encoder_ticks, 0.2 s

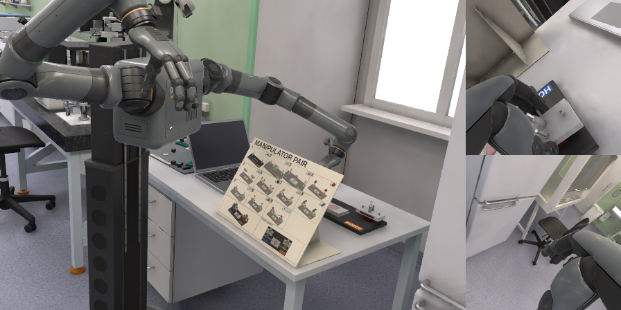R joints 108 142 -74 112 -73 88 -173, 337 -447 531, 0 1 -100, 98 -19 0, 96, tips 17 -13 122, 29 106 123, 6 107 125, -18 107 121. L joints 48 68 -68 54 124 -90 -132, 471 492 52, 1 0 -100, 49 87 1, 38, tips 16 -23 123, 26 -78 125, 6 -78 125, -14 -43 56. Torso joints 679. Base. Camera 806 -1229 715, -36 88 -31, 91 40 7
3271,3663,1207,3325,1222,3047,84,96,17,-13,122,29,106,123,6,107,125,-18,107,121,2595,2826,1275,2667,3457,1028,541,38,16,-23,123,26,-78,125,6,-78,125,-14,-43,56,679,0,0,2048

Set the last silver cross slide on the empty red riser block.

3296,3659,1194,3325,1211,3058,88,96,17,-13,122,29,106,124,6,107,125,-18,107,121,2596,2825,1274,2665,3457,1026,541,23,19,-43,118,25,-66,123,6,-66,122,-13,-42,57,679,0,0,2048
